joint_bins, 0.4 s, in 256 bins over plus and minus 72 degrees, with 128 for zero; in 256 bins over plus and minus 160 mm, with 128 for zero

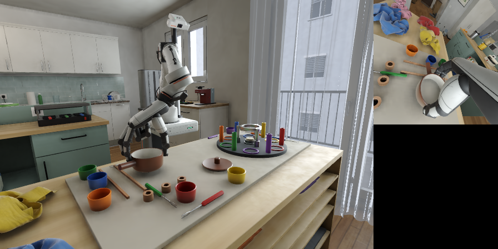R joints 24 39 78 -63 78 82, 618 -390 81, 0 1 -100, -34 -94 -1, 105, tips 21 4 177, 34 130 178, 9 131 178, -14 58 82, -30 58 74. Torso joints 511. Base. Camera 1232 -634 315, -81 55 -20, 57 82 -3

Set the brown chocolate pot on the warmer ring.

119 114 142 128 124 126 169 128 128 127 128 128 128 128 129 129 128 130 126 128 129 127 128 128 128 128
